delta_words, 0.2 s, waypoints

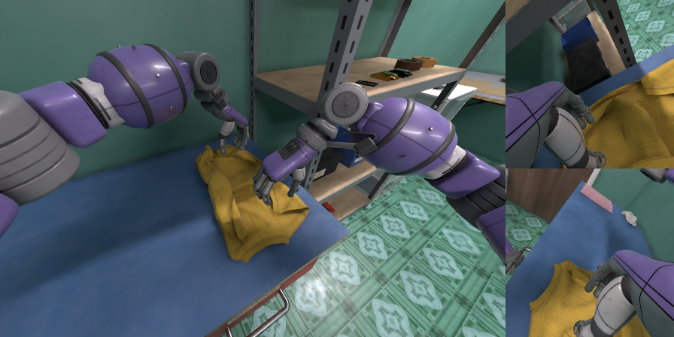R 63 309 256, 0 100 0, -96 0 -30, 45, tips 15 17 124, 21 76 125, 4 77 126, -13 77 122. L -62 290 427, -18 98 -10, -73 -20 -65, 44, tips 15 -17 125, 21 -77 125, 4 -77 126, -12 -77 122. Base. Head -14 41. Camera 1192, 0 66 75, 100 0 0

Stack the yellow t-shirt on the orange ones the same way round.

R right 1 tipaway 0 close 1t500501500i500500500m500499500r500499500 L right 1 away 1 tipaway 0 open 1t500500500i500500500m500501500r500500500 B505472500 E500500
